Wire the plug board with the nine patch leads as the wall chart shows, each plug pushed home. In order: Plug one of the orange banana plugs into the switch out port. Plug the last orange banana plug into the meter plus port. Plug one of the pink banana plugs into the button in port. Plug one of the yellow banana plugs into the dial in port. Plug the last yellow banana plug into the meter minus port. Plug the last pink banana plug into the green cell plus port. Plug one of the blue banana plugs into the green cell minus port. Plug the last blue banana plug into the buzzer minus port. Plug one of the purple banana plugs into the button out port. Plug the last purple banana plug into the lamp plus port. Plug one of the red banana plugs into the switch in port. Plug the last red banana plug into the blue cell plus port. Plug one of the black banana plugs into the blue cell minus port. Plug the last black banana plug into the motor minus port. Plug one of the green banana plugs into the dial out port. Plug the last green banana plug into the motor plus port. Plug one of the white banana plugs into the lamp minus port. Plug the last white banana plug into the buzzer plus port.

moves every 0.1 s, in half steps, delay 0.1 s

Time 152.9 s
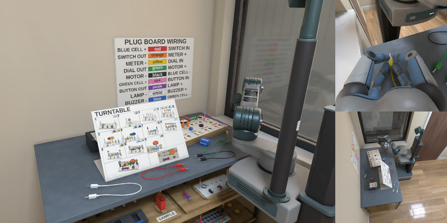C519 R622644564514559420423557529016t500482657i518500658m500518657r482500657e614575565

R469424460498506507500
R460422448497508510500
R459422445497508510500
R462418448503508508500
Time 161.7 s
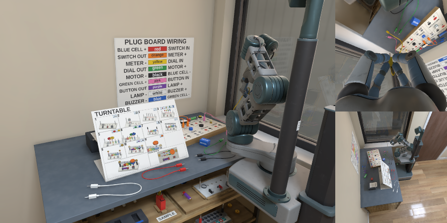C519 R599577534500589546452460578016t500482657i518500658m500517657r482500657e589551452

R436552540507504495500e592500520
R431554540507502495500e563496533
R431554540508502497500
R431554540508502497500
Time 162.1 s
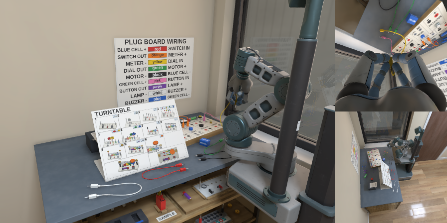C519 R586588542504587549452459578016t500482657i518500658m500517657r482500657e610551456

R433554537506502498500
R432556535506502498500
R432556535506500498500
R429556534506500498500
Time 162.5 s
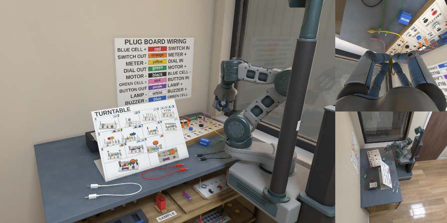C519 R572600550508585552453457577016t500482657i518500658m500517657r482500657e612546467

R427560533506502498500
R427564533506502498500
R427566533506502498500
R427566533506502498500
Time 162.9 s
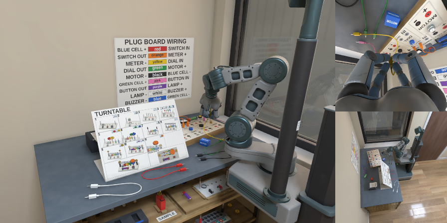C519 R557612557512582556452455576016t500482657i518500658m500517657r482500657e601537478

R429568532506502498500
R432570529506500498500
R449568523504500501500
R470558511
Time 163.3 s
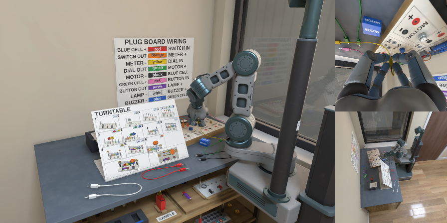C519 R543626564515579559452454574016t500482657i518500658m500517657r482500657e578533490

R491540503501500502500
hold
hold
R500500500
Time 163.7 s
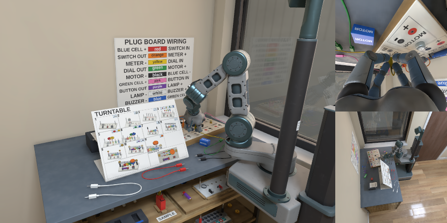C519 R541633565514579560452453574016t500482657i518500658m500517657r482500657e569534494

hold
R500502500501500502500
R502506499501496504500
R502510499502496506500
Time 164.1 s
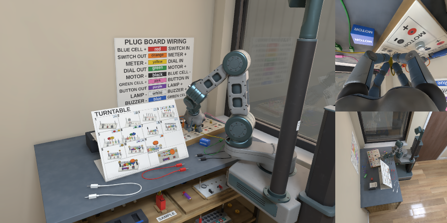C519 R541633565513579560453452574016t500482657i518500658m500517657r482500657e570534494

R501510502
R501510502
R500510500
R500510500
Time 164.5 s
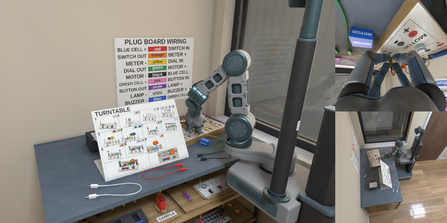C519 R541636565511579561453450573016t500482657i518500658m500517657r482500657e570534495

R500510500
R500510500
R499510498
R499510498
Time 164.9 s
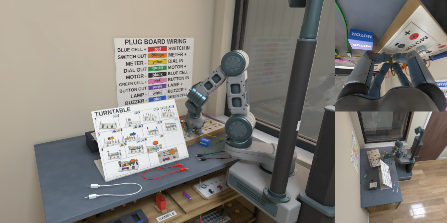C519 R541637565511579561453450573016t500482657i518500658m500517657r482500657e568534496

R500506500
hold
hold
Rm500491496r508500496
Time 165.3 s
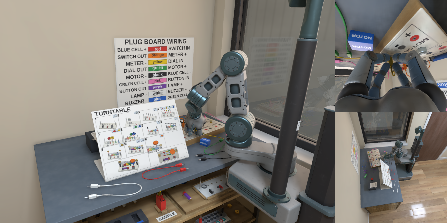C519 R541638565511579561453450573016t500482657i518500658m500517657r482500657e568534496

Rm500500501r500500501
R501502502496502501500t500498500i502500500m500502500r498500500
R501500504491506505500t500495500i505500500m500504500r496500500
R503496508484516514500t500493500i506500500m500505499r495500499
